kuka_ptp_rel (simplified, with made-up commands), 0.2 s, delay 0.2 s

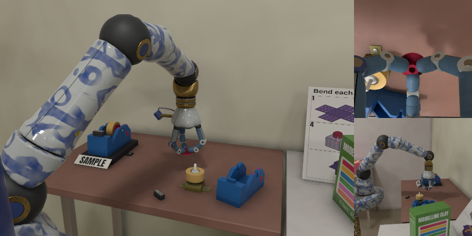R joints 71 38 34 83 -23 66 27, 401 -399 75, 0 -1 -100, 49 -87 1, 12, tips 0 -15 132, 12 7 132, -11 7 132. Torso joints 474. Base. Camera -445 -171 449, 93 -22 -29, -23 -97 0

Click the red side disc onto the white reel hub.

PTP_REL {A1 4.46, A2 -2.16, A3 1.92, A4 2.38, A5 0.66, A6 0.37, A7 -9.87}
GRIP(0.0)
SET_middle({middle_x -0.4, middle_y -1.1, middle_z -0.8})
